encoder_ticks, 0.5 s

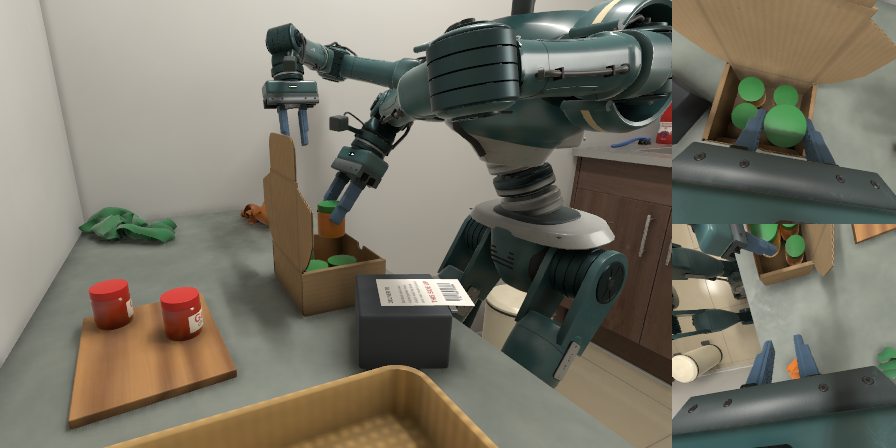R joints 115 65 -104 116 -67 82 -40, 395 -232 237, 0 26 -97, 100 -1 -1, 28. L joints 87 9 -100 117 -130 94 110, 400 -31 126, 57 0 -82, -1 -100 0, 49. Torso joints 382. Base. Camera 663 604 313, -38 -88 -29, -92 40 -1
3362,2784,860,3362,1287,2981,1594,28,3043,2148,914,3381,570,3121,3296,49,382,0,0,2048

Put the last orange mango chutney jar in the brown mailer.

3361,2783,859,3362,1286,2981,1594,28,3019,2142,889,3362,537,3101,3299,38,382,0,0,2048
